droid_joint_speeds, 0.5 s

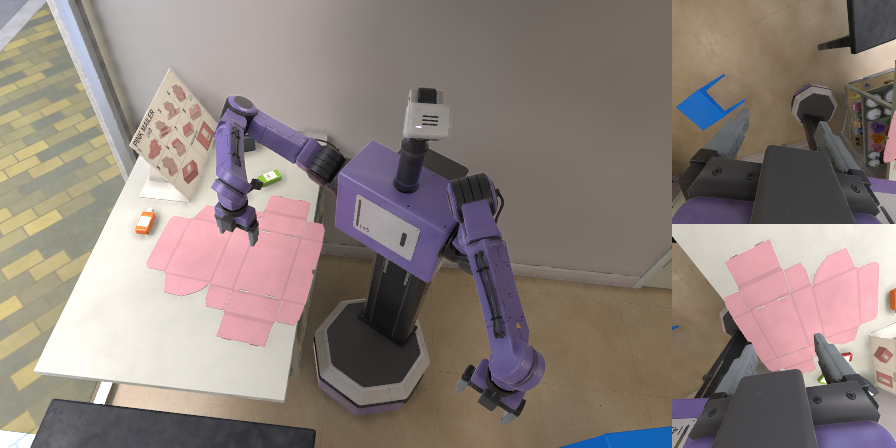R joints 154 72 49 123 -20 -128 79, 377 -310 309, -3 -6 -100, 22 -97 6, 82. L joints 164 -14 -42 104 47 -88 -20, 407 423 362, 0 0 -100, 0 -100 0, 94. Torso joints 832. Base. Camera 889 333 1394, -51 -33 -79, -59 80 5

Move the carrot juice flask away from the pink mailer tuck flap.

[0.10, 0.59, -0.18, -0.31, -0.23, -0.60, -0.45, 0.16, 0.00, 0.00, 0.00, 0.00, 0.00, 0.00, 0.00, 0.00, 0.000, 0.000, 0.000, 0.000]
